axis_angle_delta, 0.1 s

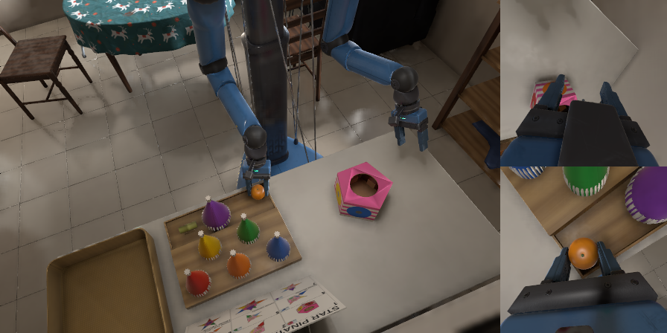R 353 -233 57, 37 -17 -92, -41 -91 0, 51. L 456 281 186, 49 9 -86, 82 27 50, 70. Base. Camera 900 -361 1094, -53 11 -84, 35 93 -10

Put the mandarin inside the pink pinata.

right position: 0.6 1.8 4.6; rotation: 0.43 0.80 0.41 1.8; gripper: 4.6
left position: 0.0 0.0 0.0
base: 0.0 0.0 0.0
